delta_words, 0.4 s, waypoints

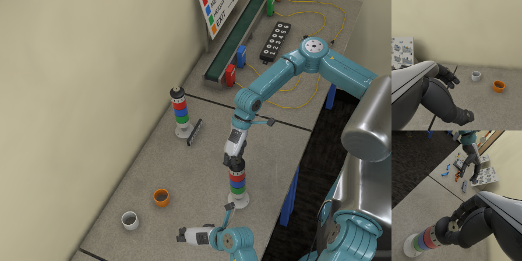R 8 1282 846, 0 100 1, -59 1 -81, 18, tips 15 27 124, 23 60 126, 4 59 125. L -126 1297 612, -9 82 57, 99 0 16, 65, tips 15 -7 124, 21 -87 125, 4 -87 125. Base. Camera 1554, -8 79 61, 100 10 0

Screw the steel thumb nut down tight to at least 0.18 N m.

R left 1 away 2 cw 37 close 15t502521493i498484494m501492497 L right 0 tipaway 0 close 1t500501500i500500500m500500500 B500500500
